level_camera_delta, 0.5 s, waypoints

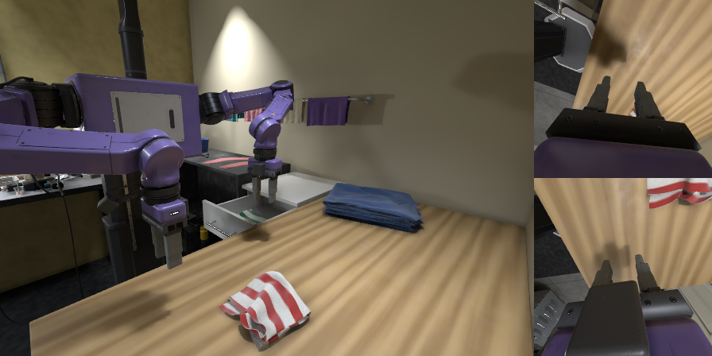R -202 284 439, 0 100 0, 73 0 -69, 44. L -6 255 720, 0 100 0, 88 0 -48, 44. Base. Camera 1230, 0 26 97, 100 -1 0

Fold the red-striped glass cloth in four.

R611586492498501497500 L500500500 B500500500
